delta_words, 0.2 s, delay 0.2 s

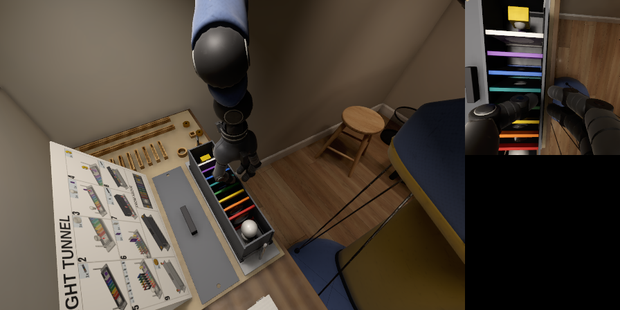R 17 529 346, 5 100 3, 87 -6 48, 14, tips 0 -18 176, 15 18 178, -15 17 178. Base. Camera 663, 1 78 62, 100 -1 0

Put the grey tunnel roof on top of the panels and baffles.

R up 36 away 1 open 3t500499500i500501500m500501500 B500500500
